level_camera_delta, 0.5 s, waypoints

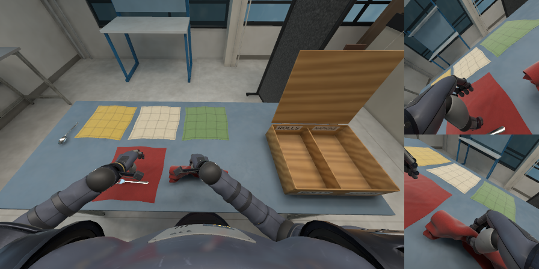R -47 624 241, -24 97 -9, -12 6 99, 0, tips 15 44 122, 21 57 125, 4 55 124, -12 52 122, -27 54 109. L -295 602 253, 0 99 10, -1 10 -99, 63, tips 15 -8 124, 21 -86 125, 4 -86 125, -12 -86 122, -27 -87 110. Base. Head 0 54. Camera 715, 0 81 58, 100 0 0

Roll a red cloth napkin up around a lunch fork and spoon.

R500528460480495494500t502514494i499489496m500498499r500500500l500500500 L500500500500500500501t500500500i500500500m500500500r500500500l499496499 B500500500 E500500
